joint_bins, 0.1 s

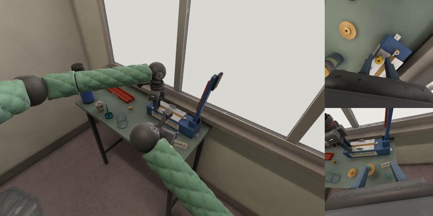R joints 27 21 -54 127 -12 -101 -120, 656 -16 879, 78 -10 -62, -13 -99 0, 62. L joints 65 30 -75 83 68 -89 -38, 871 123 797, 0 0 -100, 100 4 0, 34. Torso joints 680. Camera 198 -157 1408, 71 26 -65, 36 -93 1

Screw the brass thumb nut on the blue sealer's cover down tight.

128 128 128 128 128 128 128 143 124 127 134 128 125 125 169 78 128
